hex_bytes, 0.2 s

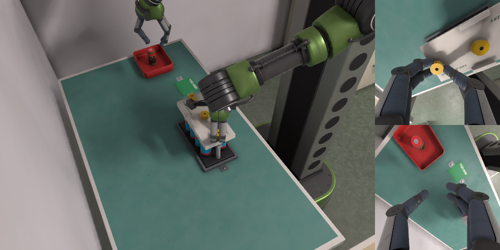R -149 656 932, 0 100 0, 99 0 -11, 34, tips 0 -26 145, 12 25 147, -12 25 147. L 45 722 578, -1 100 -1, 13 1 99, 17, tips 0 18 145, 12 -17 146, -12 -15 146. Base. Camera 1557, -4 76 64, 100 6 0

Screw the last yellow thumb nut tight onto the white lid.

800800800800800800BBA8008008008008008008008008007EC8038027F4818D95FC8800800800800800800800800800800800800
